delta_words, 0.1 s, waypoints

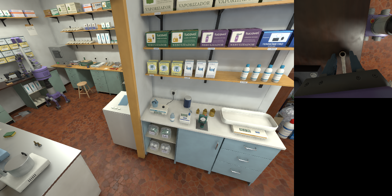R -3238 1089 3049, 1 100 1, 99 -1 -15, 40. Base. Camera 1231, -4 54 84, 100 7 0

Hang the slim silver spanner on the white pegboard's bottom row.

R left 10 up 7 near 35 cw 4 B500500500
